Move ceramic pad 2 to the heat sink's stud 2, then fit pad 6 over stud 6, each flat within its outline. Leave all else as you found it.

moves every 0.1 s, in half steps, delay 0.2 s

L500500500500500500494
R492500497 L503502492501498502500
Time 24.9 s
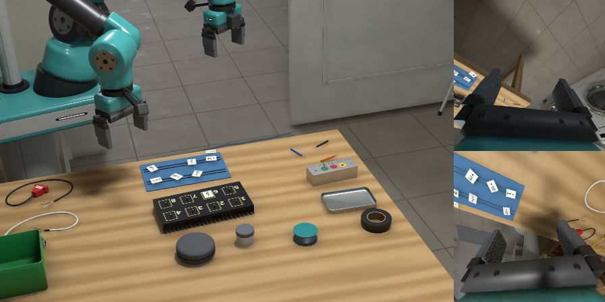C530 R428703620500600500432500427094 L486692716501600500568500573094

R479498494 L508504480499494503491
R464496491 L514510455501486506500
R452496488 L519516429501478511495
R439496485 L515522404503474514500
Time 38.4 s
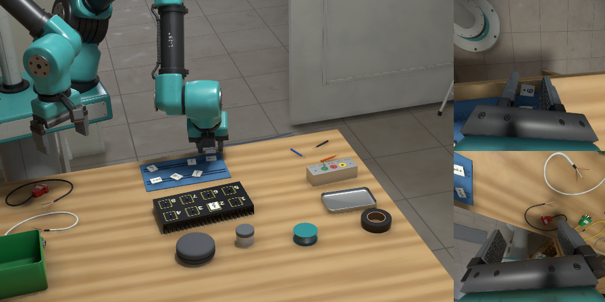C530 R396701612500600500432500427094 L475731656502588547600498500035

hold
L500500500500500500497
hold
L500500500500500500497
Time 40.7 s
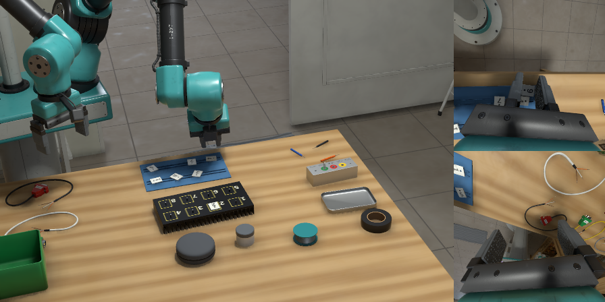C530 R396701612500600500432500427094 L476724652498591541599495516024

L495488436489438501497
L496498433492436502497
L495502431494436505497
L493502430495436509497
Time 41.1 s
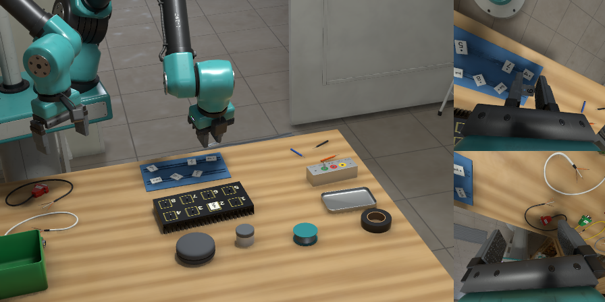C530 R396701612500600500432500427094 L475719638483594529581496558024

L494500427496436511497
L495498427497436512497
L495496427497436517497
L494498427499438521497
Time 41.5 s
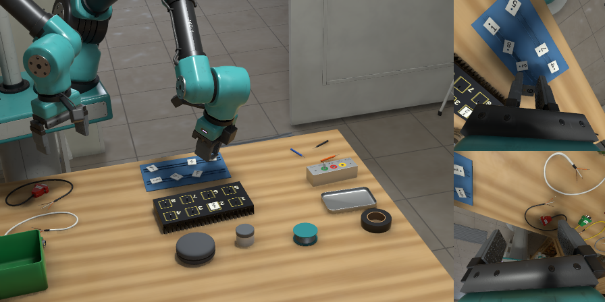C530 R396701612500600500432500427094 L474719622466593514544503590024

L494500425500440522497
L495504427501444524497
L495510436502452523497
L495514449503462521500
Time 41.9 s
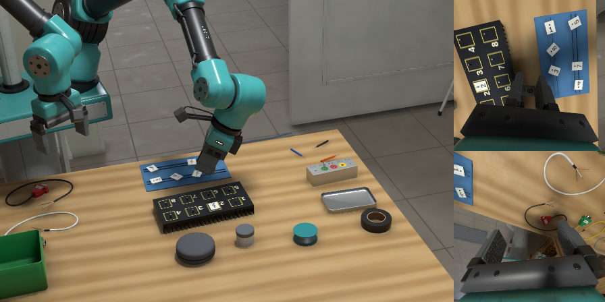C530 R396701612500600500432500427094 L473718606450586494498506600024

L498512463503474514500
L498508479501484511500
L499506489500492504500
hold
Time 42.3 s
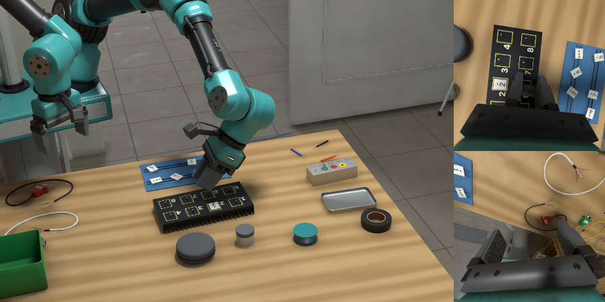C530 R396701612500600500432500427094 L472720596442579482472502596024

hold
L500502500
hold
hold
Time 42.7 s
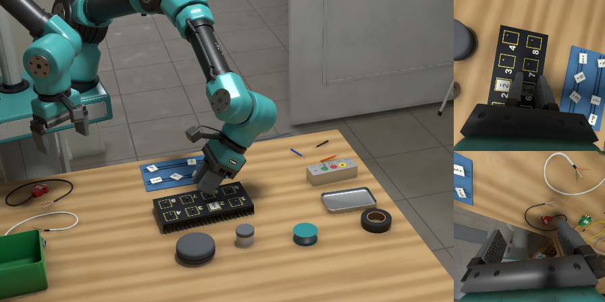C530 R396701612500600500432500427094 L472721595441579480470502595024

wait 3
L498500501
L496502500
hold
L500502500
L500504500
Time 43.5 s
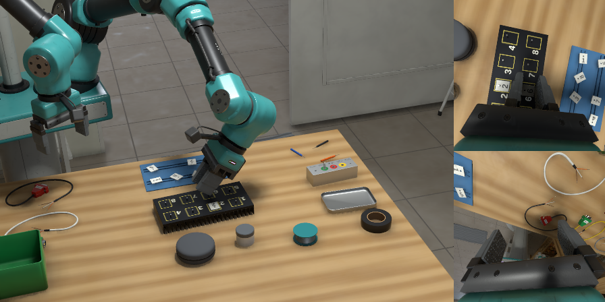C530 R396701612500600500432500427094 L471722595442579480470502596024

L500504500
L500506500
L500508500
L500508500
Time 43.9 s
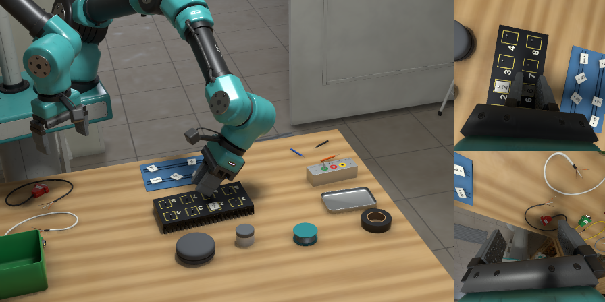C530 R396701612500600500432500427094 L471722595441579481470502596024

L500506500
L500506500
hold
hold
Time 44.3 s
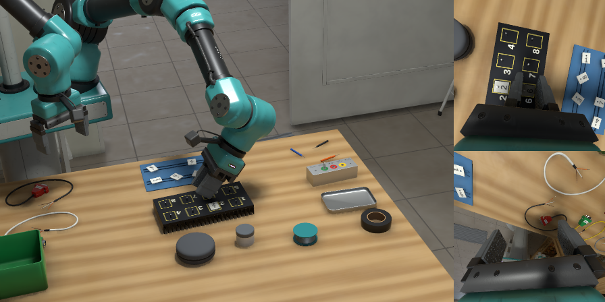C530 R396701612500600500432500427094 L471724595441579481470502596024

hold
L500500500500500500510
L500500500500500500507
hold
hold
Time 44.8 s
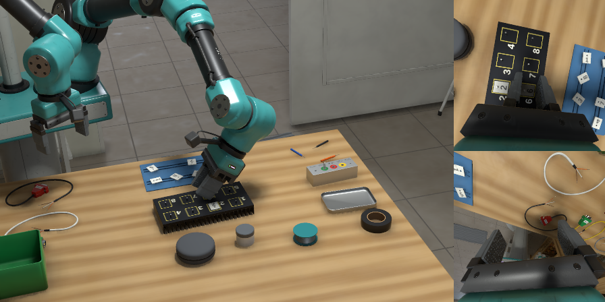C530 R396701612500600500432500427094 L471724595441579481470502596034

L500496500500500500504
L500490500
L498476501500500500519
L494458505
